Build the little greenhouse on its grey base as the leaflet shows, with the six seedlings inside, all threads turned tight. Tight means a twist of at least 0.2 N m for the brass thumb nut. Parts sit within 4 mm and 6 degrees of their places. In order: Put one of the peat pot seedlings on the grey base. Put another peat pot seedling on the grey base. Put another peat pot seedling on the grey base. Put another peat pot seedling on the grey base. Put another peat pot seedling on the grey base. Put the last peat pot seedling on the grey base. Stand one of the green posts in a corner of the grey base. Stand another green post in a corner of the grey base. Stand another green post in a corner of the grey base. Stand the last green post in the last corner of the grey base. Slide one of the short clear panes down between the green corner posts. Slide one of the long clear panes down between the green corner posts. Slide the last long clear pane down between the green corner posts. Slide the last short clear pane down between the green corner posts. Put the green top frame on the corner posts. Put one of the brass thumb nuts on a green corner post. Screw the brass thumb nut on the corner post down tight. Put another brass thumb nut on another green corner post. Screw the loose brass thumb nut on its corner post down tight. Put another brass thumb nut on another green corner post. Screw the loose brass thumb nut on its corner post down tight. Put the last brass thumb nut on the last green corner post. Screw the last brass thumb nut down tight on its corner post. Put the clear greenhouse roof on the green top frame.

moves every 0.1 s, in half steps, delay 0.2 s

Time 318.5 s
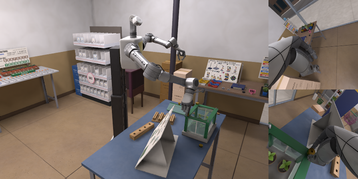C522 R598667544501600500444500417010t516532634i516568635m507548568r489546560e531586546 L637617779500600500400500501018t516466634i526432635m507432635r489456571e545561840

R496494498500492500500t500499500i500501500
R496494498500470500500
R496496500500444500500t500498500i500503500
R496498500500424500500t499497500e461472480
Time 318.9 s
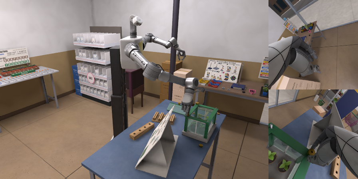C522 R598666544500600500452500412012t515530634i516570635m507548568r490545561e529585545 L637617779500600500400500501018t516466634i526432635m507432635r489456571e545561840

R497498501501412498500t499496499
R498498499501408498500
R496500500501406498500t500499500i500501500m500499504r500499503
R497500501501406498500i500501500m500498507r500499506e439460482
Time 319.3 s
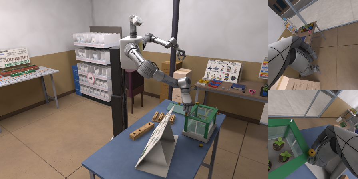C522 R598666544499600500521500402018t515526634i517572635m507548568r490545561e518578540 L637617779500600500400500501018t516466634i526432635m507432635r489456571e545561840

R497498501502408496500i500501500m500498508
R497496501502412496500t500501500m500498505r500499506
R496498500501420498500m500499504r500499505
R496498498501452498500m500500502
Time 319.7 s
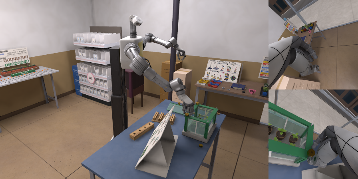C522 R597666544499600499577500437017t515527634i517574635m507546576r490544568e506570537 L637617779500600500400500501018t516466634i526432635m507432635r489456571e545561840

R498498499502482496500m500501502
Rm500501502
hold
Rm499501502
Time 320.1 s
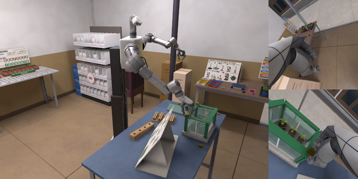C522 R597666544500600500586500449017t515527634i517574635m507546579r490543571e503568536 L637617779500600500400500501018t516466634i526432635m507432635r489456571e546561840

hold
Rt501503500i500497500
R497502501t501504500i500495500
Rt501504500
Rt501504500i500495500
R498500499500504500500i500495500
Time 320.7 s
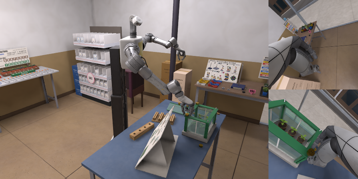C522 R597667544501600500586499449012t515530634i517571636m506547580r490543571e502569536 L637617779500600500400500501018t516466634i526432635m507432635r489456571e545561840

R498500499500506500500t500499500i500499500
R497498501500520500500t501507498i501492497m500500499r500500499
R499498502502544501500t501515496i502486495m500500496r500500497e523512503
R499500502502566501500t502521494i503481493
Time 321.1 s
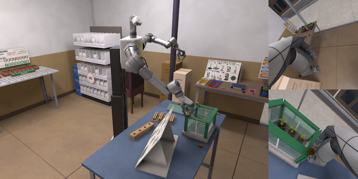C522 R597667544501600500582500442011t515531634i517568636m506547580r490543571e503569536 L637617779500600500400500501018t516466634i526432635m507432635r489456571e545561840

R499498502500580500500t502520494r500500497
R497498501499586502500t502520494m500500497r500500497e562536515
R499498502499588502500t502520494m500500497r500500497
R499498502498588504500t502520494m500500497r500500497
